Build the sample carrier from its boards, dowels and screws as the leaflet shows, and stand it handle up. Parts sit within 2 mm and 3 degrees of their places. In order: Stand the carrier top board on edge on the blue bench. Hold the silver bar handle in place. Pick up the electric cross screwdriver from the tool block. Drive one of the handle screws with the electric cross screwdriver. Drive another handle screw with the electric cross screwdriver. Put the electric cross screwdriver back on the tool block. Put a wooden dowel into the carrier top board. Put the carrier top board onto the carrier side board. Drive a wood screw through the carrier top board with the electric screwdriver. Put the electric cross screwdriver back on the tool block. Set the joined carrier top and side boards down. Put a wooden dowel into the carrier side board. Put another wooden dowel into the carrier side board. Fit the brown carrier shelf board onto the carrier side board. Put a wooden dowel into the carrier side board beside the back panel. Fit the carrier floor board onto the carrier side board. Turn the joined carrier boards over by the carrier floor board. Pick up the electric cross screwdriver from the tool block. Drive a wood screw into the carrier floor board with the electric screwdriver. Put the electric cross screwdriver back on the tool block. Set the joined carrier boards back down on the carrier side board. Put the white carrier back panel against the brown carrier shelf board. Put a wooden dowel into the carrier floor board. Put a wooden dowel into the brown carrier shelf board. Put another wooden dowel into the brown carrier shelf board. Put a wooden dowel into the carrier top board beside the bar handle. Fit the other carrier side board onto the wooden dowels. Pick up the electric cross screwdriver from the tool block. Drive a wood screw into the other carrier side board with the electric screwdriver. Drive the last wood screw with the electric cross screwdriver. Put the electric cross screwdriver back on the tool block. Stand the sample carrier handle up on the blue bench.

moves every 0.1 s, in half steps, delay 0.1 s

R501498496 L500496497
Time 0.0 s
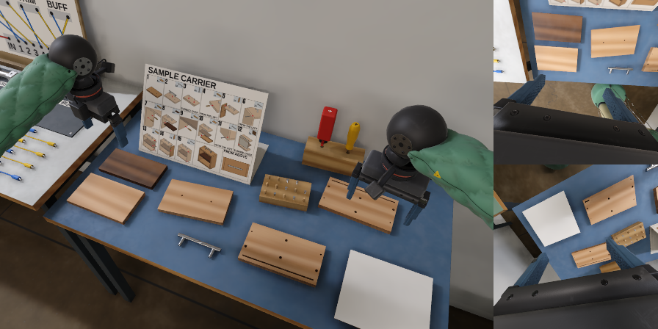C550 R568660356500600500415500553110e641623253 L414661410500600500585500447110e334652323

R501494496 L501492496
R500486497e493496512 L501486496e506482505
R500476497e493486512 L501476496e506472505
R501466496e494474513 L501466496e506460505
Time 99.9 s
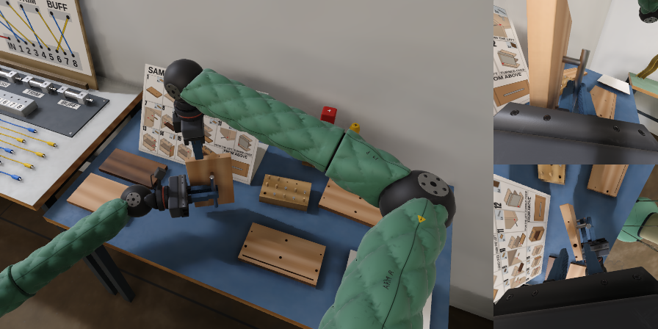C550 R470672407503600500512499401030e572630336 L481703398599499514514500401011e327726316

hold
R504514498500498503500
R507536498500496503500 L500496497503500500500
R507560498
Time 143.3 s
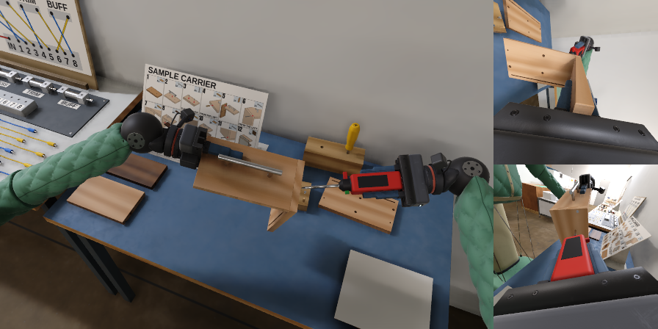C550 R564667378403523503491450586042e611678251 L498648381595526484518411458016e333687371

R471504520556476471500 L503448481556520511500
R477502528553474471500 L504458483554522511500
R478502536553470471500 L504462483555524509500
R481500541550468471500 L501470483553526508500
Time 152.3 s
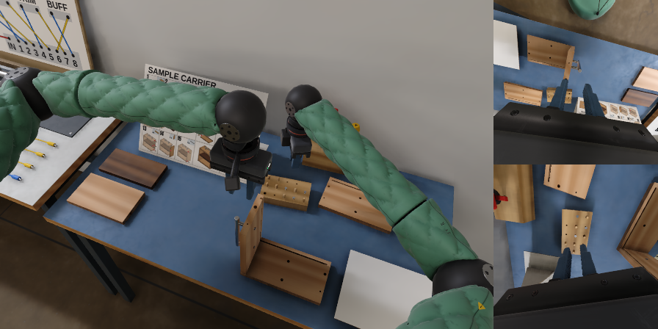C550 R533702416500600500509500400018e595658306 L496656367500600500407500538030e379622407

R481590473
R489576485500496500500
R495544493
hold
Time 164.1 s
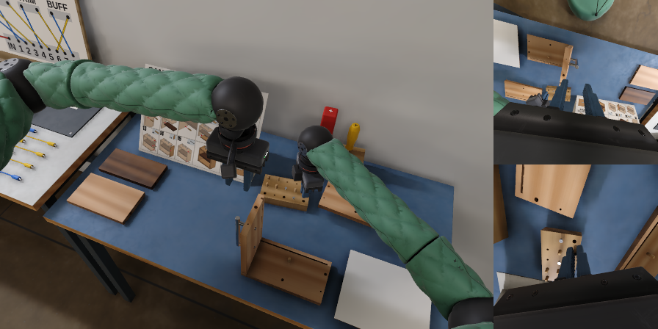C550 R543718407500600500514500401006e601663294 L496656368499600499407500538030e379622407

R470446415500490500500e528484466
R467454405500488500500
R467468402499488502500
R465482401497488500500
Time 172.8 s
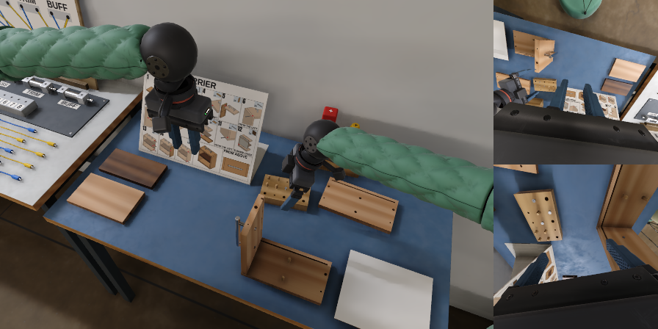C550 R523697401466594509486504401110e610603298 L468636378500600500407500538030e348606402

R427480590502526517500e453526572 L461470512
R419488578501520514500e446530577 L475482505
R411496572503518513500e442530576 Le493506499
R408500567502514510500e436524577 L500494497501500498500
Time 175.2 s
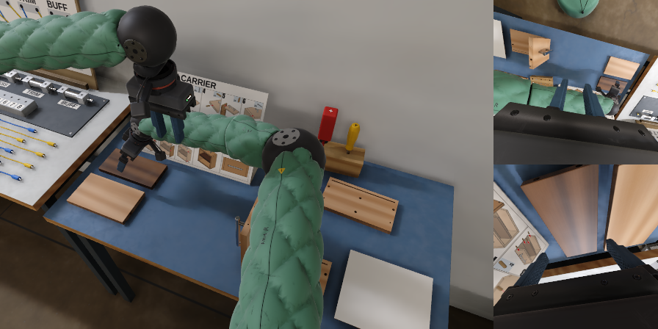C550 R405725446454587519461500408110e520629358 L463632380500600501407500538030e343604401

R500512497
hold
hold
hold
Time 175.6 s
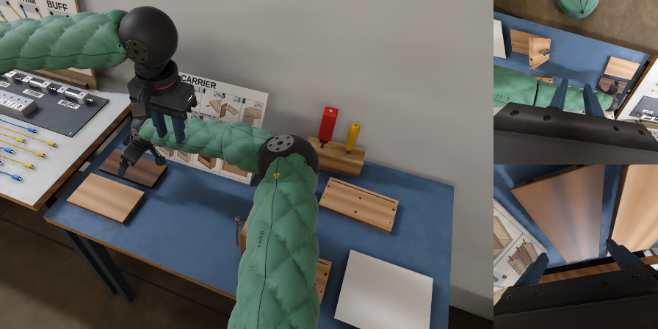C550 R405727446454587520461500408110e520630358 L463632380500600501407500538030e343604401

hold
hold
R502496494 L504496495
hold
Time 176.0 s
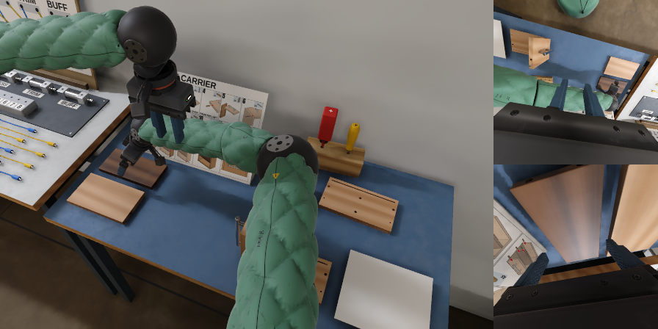C550 R405727446454587520461500408110e519630358 L463632380500600501407500538030e343604401

hold
hold
hold
R497510497
R494524498
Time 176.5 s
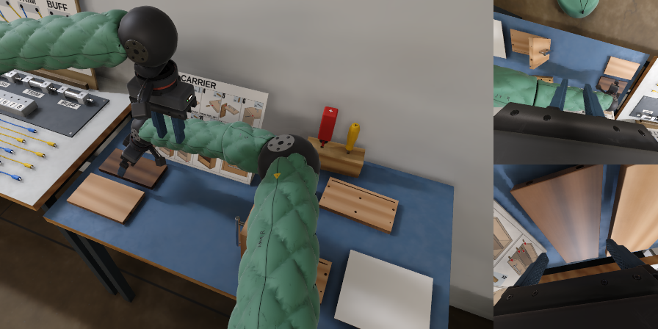C550 R405727446454587520461500408110e519631358 L463632380500600501407500538030e343604401

R494528498500498500500
R498524499
R501520498
R501520496e478530498
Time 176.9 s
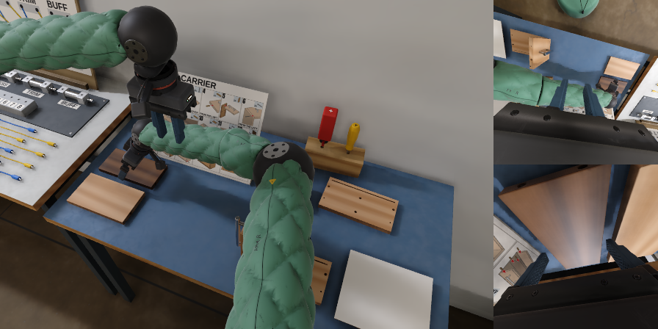C550 R404732446454587519462500408110e518635357 L463632380500600501407500538030e343604401

R500510497
hold
hold
R500496497500500500460
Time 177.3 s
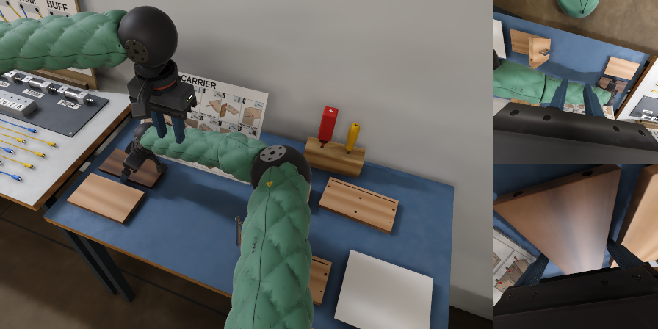C550 R404736446454587519462500408110e516637357 L463632380500600501407500538030e343604401

R501496496500500500460
R501494496502500501460
R501494498502500501490
R501496498500500500490
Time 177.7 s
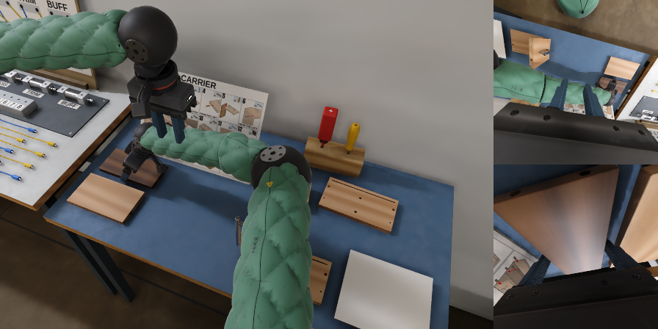C550 R404736446454587519462500408100e517637357 L463632380500600501407500538030e343604401

R500496497500500500490
hold
hold
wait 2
R501466496
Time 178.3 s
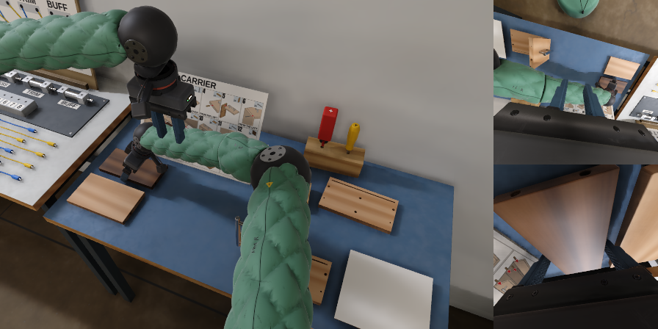C550 R404736446454587519462500408100e517637357 L463632380500600501407500538030e343604401

R504438495500502500500
R521420494493508502500e519468503
R540420489485516506500e535470498
R564418489475528511500e561478489
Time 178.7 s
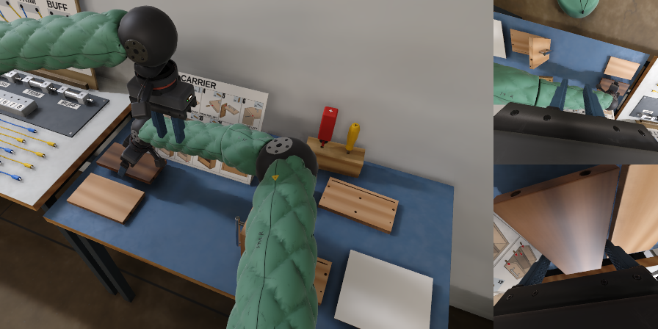C550 R407724446454587518458497409100e523627358 L463632380500600501407500538030e344604401

R580420486467536514500e570486485
R591422485463538516500e578490479
R591420485462540518500e577488476
R589424483463540516500e573492475
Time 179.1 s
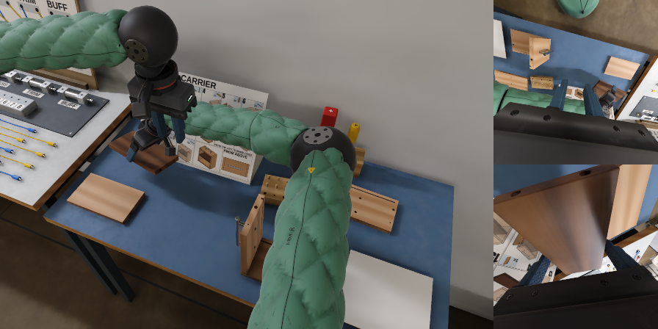C550 R423709443449585511439473426100e541620353 L463632380500600501407500538030e343604401

R588420485463540516500e574492471
R588420485463538516500e570492470
R590422486463538516500e564488470
R590420486463540516500e564490467 L503496497
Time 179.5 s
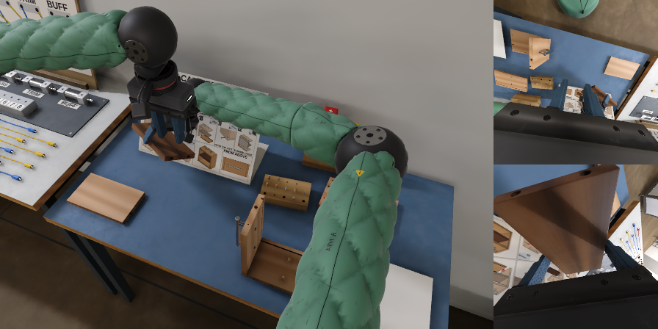C550 R439695441443582505427452452100e554616348 L463632380500600501407500538030e343604401

R590422486463540516500e562492466 Le502508501
R591424485462540518500e562492463
R590420486462540518500e558488462 Le502512501
R591424482460542516500e559488458
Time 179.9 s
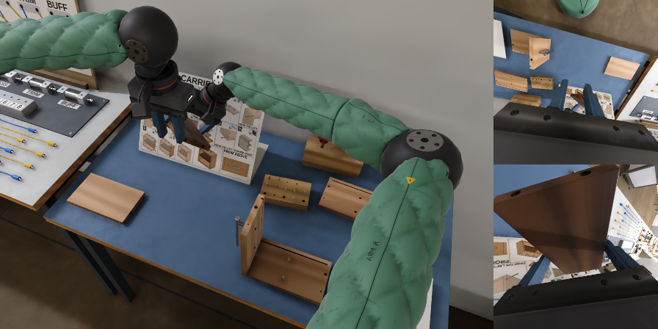C550 R459678438433575502425434494100e573608337 L463632380500600501407500538030e343604401

R592426478459544518500e561488455
R590432473458546519500e559490451
R587438471458546519500e558502449 L505496494500498500470e506504502
R587448468456546518500e561528442 L520510488500490500500
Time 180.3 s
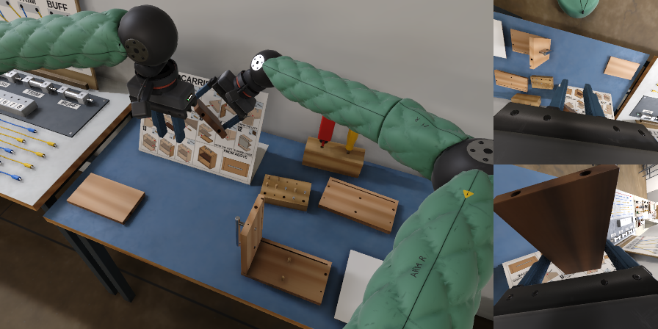C550 R477664434425566504439430537100e588604325 L463632380500600501407500538030e343605401

R585446467456546518500e561530439 L540508484500482500500e541504513
R582456464456546518500e560534438 L548520477500478500500e551506514
R582454464458548519500e557528438 L550516477500478500500e554502514
R579462459458548519500e555534431 L549522476500478500500e557514513
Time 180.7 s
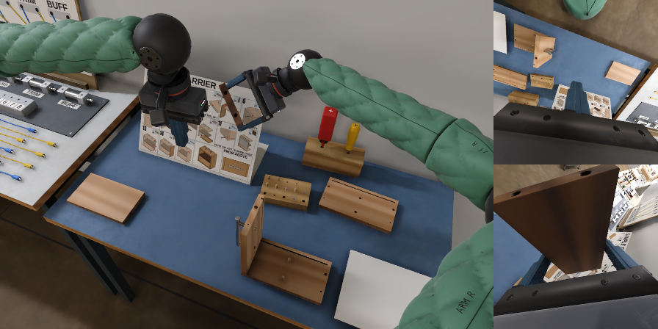C550 R495654428420559510467442574100e603607309 L471635377500600500403500526000e352604403

R581460459458546519500e552526429 L548518477500478500500
R582466451458544519500e547506428 L545518477500478500500
R585472445459544518500e548508420 L544518479501476498500
R585482436464540515500e549522410 L546518479501478498500
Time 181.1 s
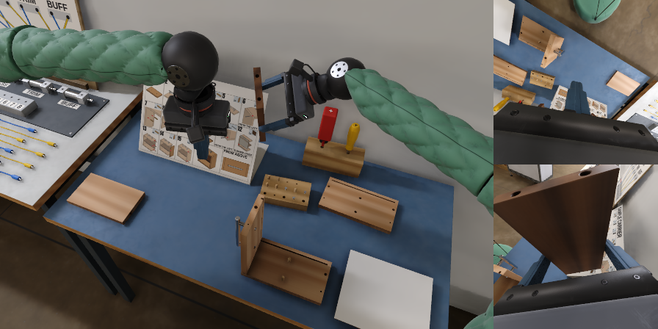C550 R512648418417552521503467594100e615608290 L481640372500600500400500510000e363605405

R584494427468534513500e545516405 L546516479500478500500
R578508419474528512500e540512406 L545520477500478500500
R568514416480522509500e532504412 L545516480500478500500
R555532413484516507500e528512414 L542518481500478500500
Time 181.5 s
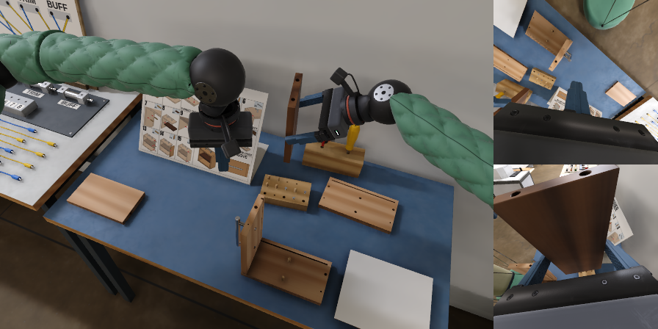C550 R530648403419550530528489595100e625608267 L491644368500600501400500493000e374606407

R543542411486512504500 L541518482500478500500
R530556411489510504500 L542518481501478498500
R515566413493506502500 L542518481500478497500
R502576416496504502500 L544518479500478497500
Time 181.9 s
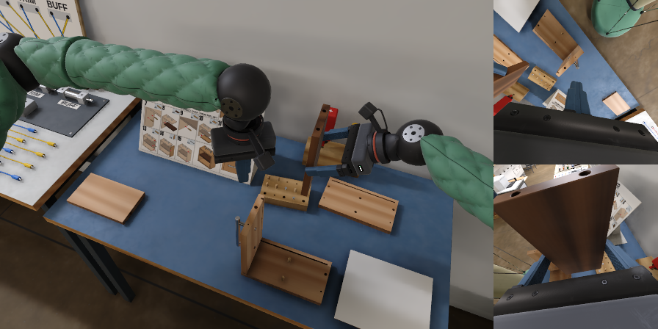C550 R539658385420550533537498593100e630612248 L501649364500600501403500477000e385608407

R493580421 L545518480500476500500
R489584420e504530454 L545518480500476500500
R486584420e502526460 L546518479500478500500
R486582423 L544518479500478500500
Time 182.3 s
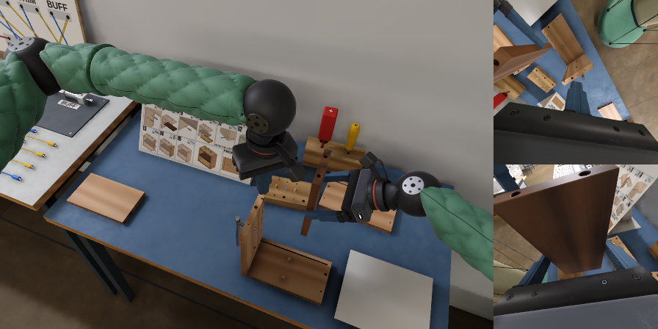C550 R538674370420550533538500592100e631617238 L510652361500600500407500463000e393610407

R483584423 L544520479500478500500
R476576435 L544518479501478498500
R464570449 L544520482501478498500
R451552480 L538522482500480497500
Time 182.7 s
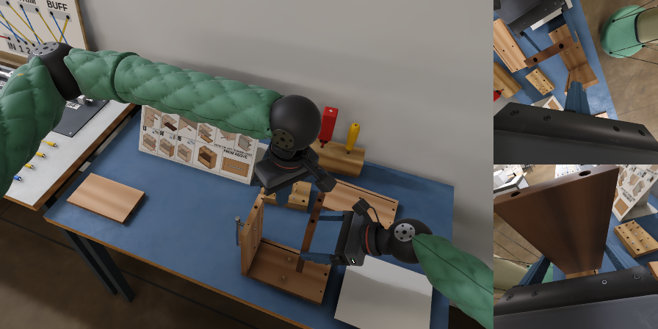C550 R534693354420550533538500592100e631624228 L521657356499600501415500447000e407612405

R445530504e496516551 L530526486498484499500
R461510512 L518532491500490500500
R482500506 L507532495
L501518496
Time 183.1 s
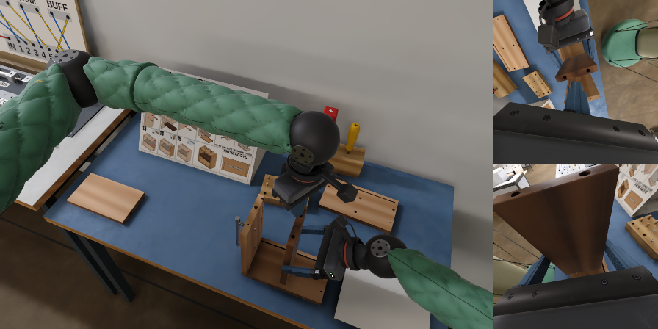C550 R526699354420550533538500593100e630625235 L527664354499600500421500439000e412616404

Le507504498
R498496496
hold
hold
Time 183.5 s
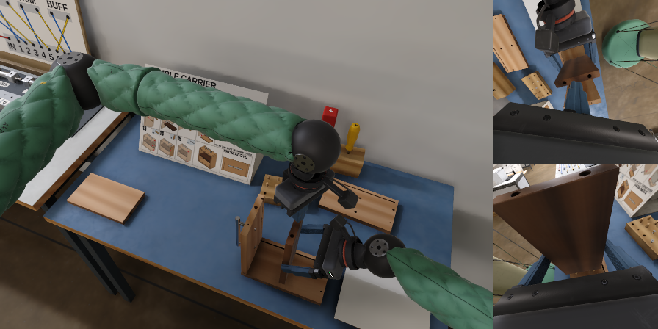C550 R526699353420550533538500593100e630625235 L527665354500600501421500439000e412616404

hold
R496496502 L494496501
R494496501 L493496502
R494496501
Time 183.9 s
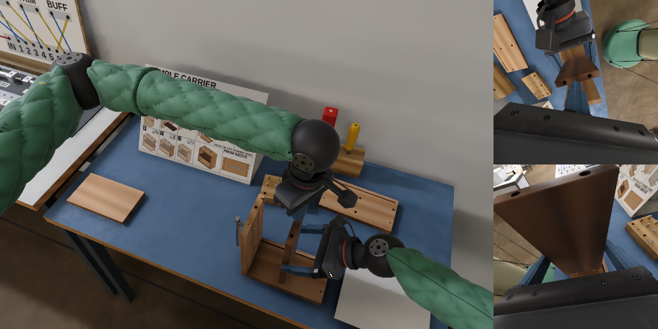C550 R526700354420550533538500593100e630625235 L527666354500600500421500439000e411616404

hold
hold
hold
R499506502
R499514504
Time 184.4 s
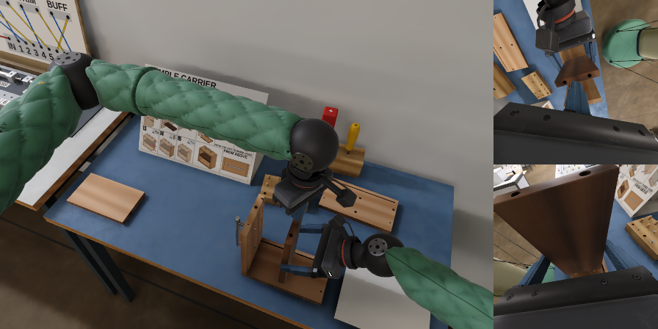C550 R526700354420550533538500593100e630625236 L527666355500600500421500439000e411616404

R497514503
R497508500
R497506497
R497504497
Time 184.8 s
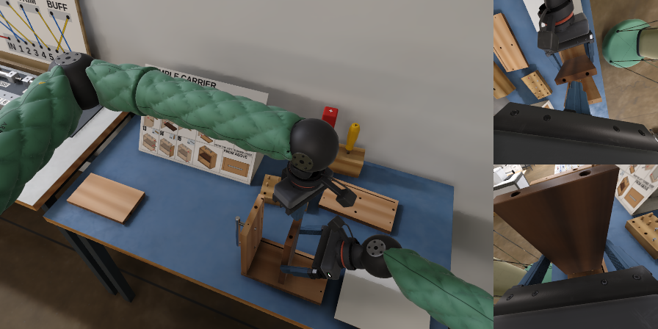C550 R526703355420550533538500593100e630627236 L527666355500600500421500439000e411616404

hold
hold
R497498500 L496530499
L497558497
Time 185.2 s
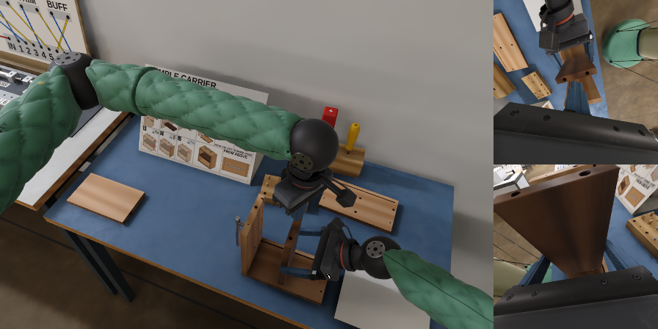C550 R526704355420550533538500593100e630627237 L527666355500600501421500439000e411616404

L497560497498500499500
L498536499
R497502500 L497524500
R497508500 L497520497
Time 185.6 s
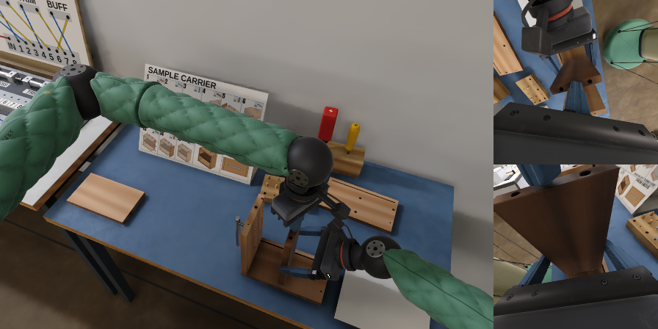C550 R526704355420550533538500593100e630627237 L527677354500600500421500439000e410623404

R497510500 L497518497
R497510500 L497522500
R497512500 L497528500
R497514500500500500500 L497532500
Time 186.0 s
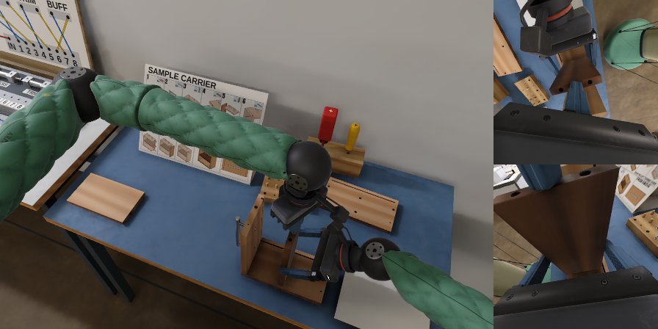C550 R526706355420550533538500593100e630629237 L527679354500600500421500439000e410625403

R497516500 L497536500
R497516500 L497540500
R497518500 L497544500e505522497
R497520500 L497546500
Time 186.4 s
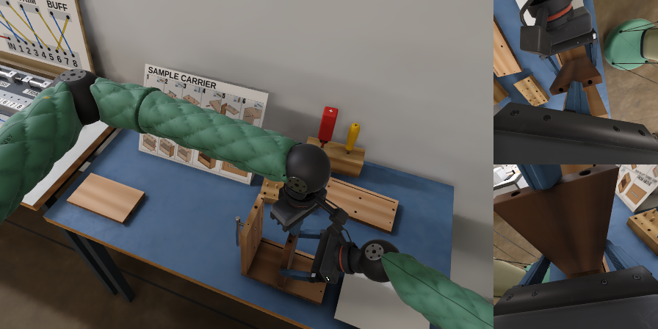C550 R526707355419549533538500593100e629630238 L527681354501600500421501439000e411626403

L497544500
hold
hold
R497512500 L497530500
R497510500 L497518500
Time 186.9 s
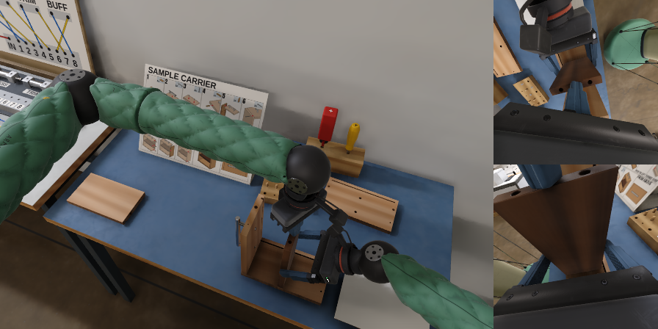C550 R526708355419548533538500593100e629631237 L527681354501600500421500439000e411626403

R497508500 L497508500
R497506500 L497496500
R497504500 L497486500
R497502500 L496476499
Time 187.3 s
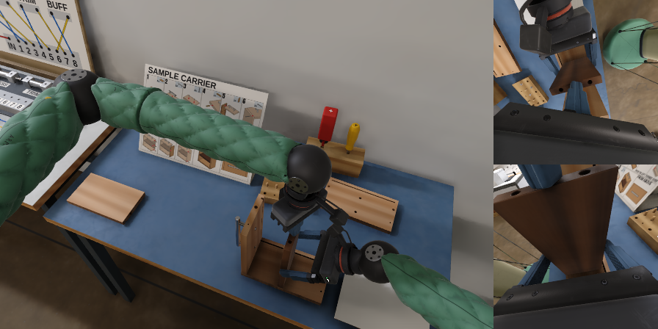C550 R526708355419548533538500593100e629631237 L527681355500600499421499439000e411625403

L495476496
L495486496
hold
hold
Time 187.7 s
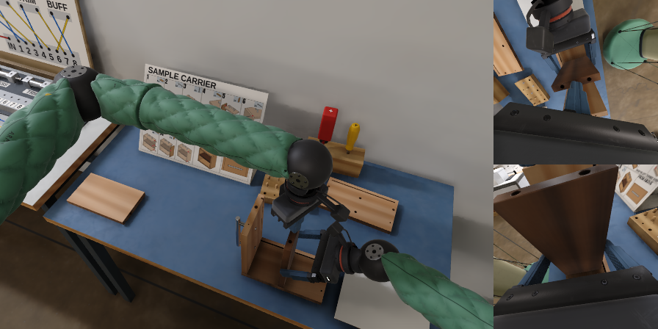C550 R526708355419549532537500593100e629631237 L527678355500600500421500439000e410624404

hold
hold
L497498497
L498500496
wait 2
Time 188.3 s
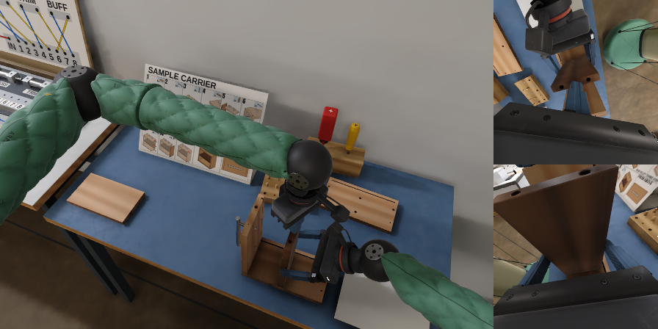C550 R526708355419549532537500593100e629631237 L527678354500600500421500439000e411624404

hold
R498496499500500500500
hold
hold
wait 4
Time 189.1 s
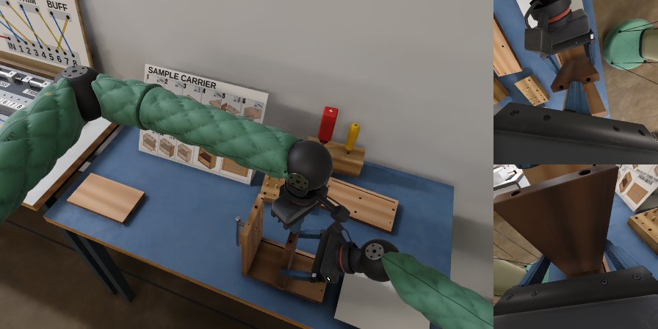C550 R526708355419549532537500593100e629631237 L527678354500600500421500439000e411624404

hold
R497498497501500498510 L494458501
R496502499500502497500 L489422501500504500500
R497502497 L468410510500516500500
R500498497 L446426518500526500500
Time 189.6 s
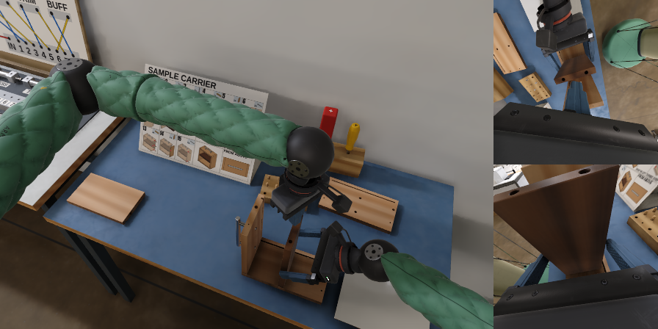C550 R526709355420550533538500593110e629630237 L524666355500600500418500443000e408618405

R518484491 L434432523500532500500
R536474485501500498460 L437436523500532500500
R553472484501496496460 L459460512502522501500
R566476493502490488460 L483482504
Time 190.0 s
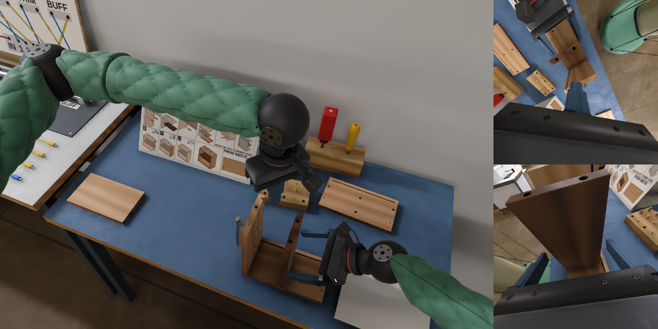C550 R531705353420550533538499593101e630629233 L513655360500600500409500460000e398613406

R578492516503478474460
R584510539504466461460e499474567
R570518563506458453460 Le504498501
R547518578505458450476
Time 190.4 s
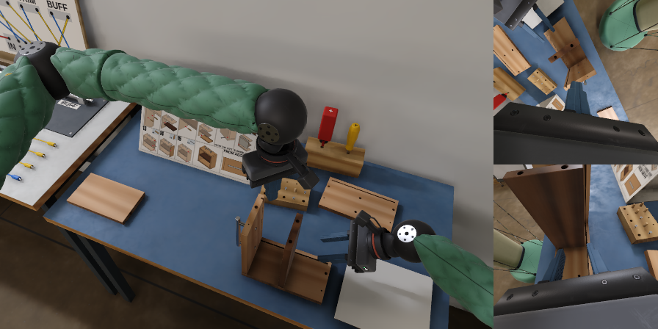C550 R549706360429568518515489598023e630623239 L513655360500600501408500461000e396611406

R516516587505460450500
R494514591505460450500
R475514596506462453500e455472666 L497496495
R461512597505464457500
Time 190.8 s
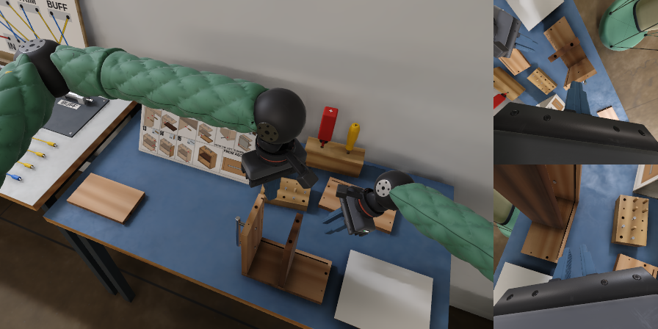C550 R551710378452588504483486597018e625617267 L513654360500600501408500461000e396610406

R449510595504468461500
R441510589505472465500
R435508584506476468500e426484639
R431506583504478470500e418486635
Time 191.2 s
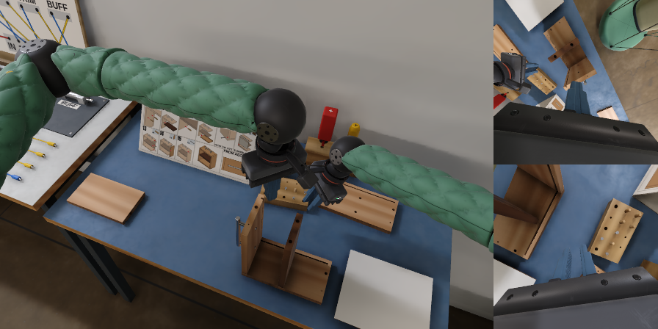C550 R540713397474597499460490591018e612612295 L513655360500600501408500461000e397610406

R426504582503478474500e412492627
R425504578504480477500e411502616
R423506577504480477500e406506609
R427512572504482477500e403508601
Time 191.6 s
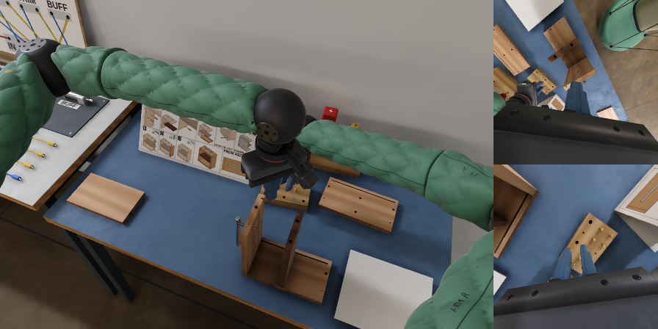C550 R525714415492600499445497584018e595609318 L513654360500600501408500461000e397610406

R445530553503488484500e416520581
R465544533503492490500
R483534514
hold
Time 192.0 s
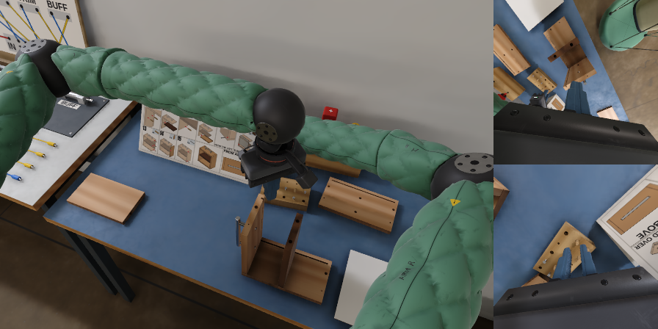C550 R517722423501600500440501580018e583612329 L512655360500600501408500461000e397610406

hold
hold
hold
R498498499
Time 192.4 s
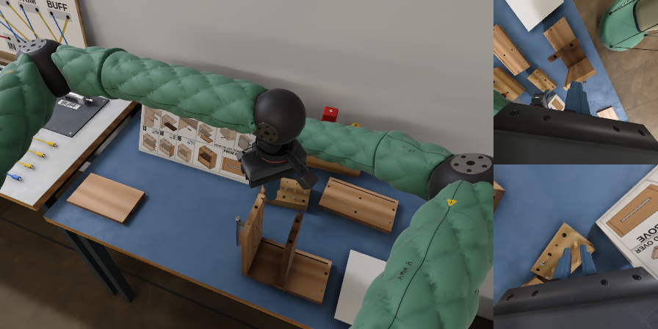C550 R516722423501600500440500580018e583612329 L513654360500600501408500461000e397610406

hold
R500498497
hold
R500498497
hold
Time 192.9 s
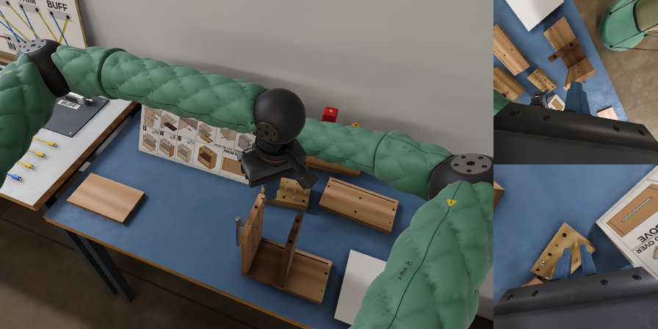C550 R517722423501600500440500580018e583612329 L513655360500600501408500461000e397610406

hold
R497512497500498500500
R497528497
R497534497
R498526499
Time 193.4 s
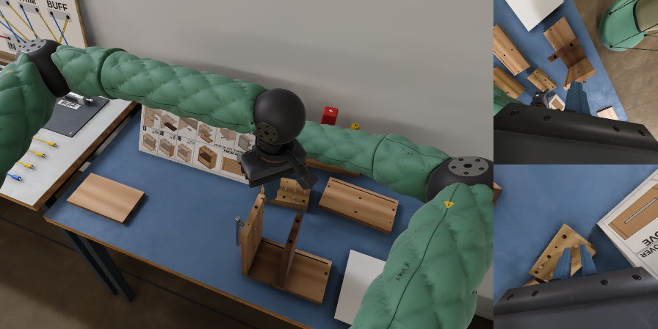C550 R517726423500600500439500579018e583615330 L513655360500600501408500461000e397610406

R498514499
hold
hold
R497496497500500500482
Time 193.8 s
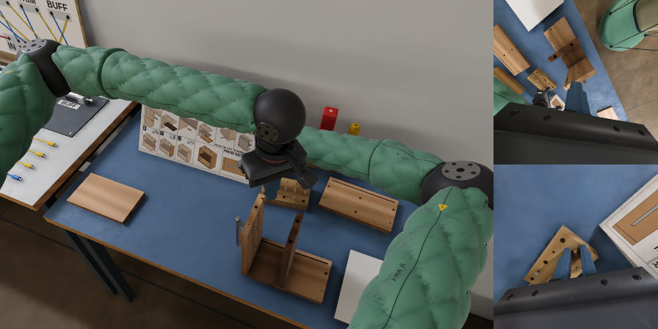C550 R517729423500600500439500579018e582617330 L513655360500600501408500461000e397610406

hold
hold
hold
hold
